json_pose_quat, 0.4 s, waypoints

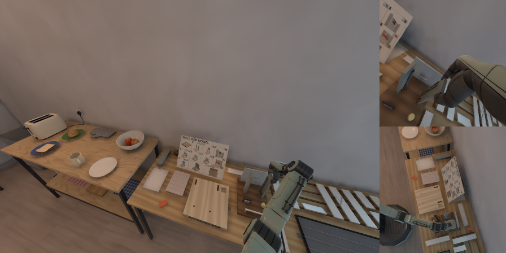R 791 -140 256, 1 0 -100, 97 24 0, 25, tips 20 25 148, 21 86 150, 8 52 79, -14 50 70. Base. Head 31 33. Camera 107 46 957, 72 43 -55, 51 -86 0
{"arm": {"position": [0.791, -0.140, 0.256], "rotation": [0.003, 0.616, 0.788, 0.001], "gripper": 0.025, "thumb": [0.020, 0.025, 0.148], "index": [0.021, 0.086, 0.150], "middle": [0.008, 0.052, 0.079], "ring": [-0.014, 0.050, 0.070]}, "base": [0.000, 0.000, 0.000], "head": [0.540, 0.578]}

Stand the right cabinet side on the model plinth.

{"arm": {"position": [0.791, -0.141, 0.290], "rotation": [0.002, 0.616, 0.788, 0.000], "gripper": 0.010, "thumb": [0.022, 0.050, 0.142], "index": [0.024, 0.061, 0.143], "middle": [0.008, 0.053, 0.077], "ring": [-0.014, 0.051, 0.067]}, "head": [0.540, 0.580]}
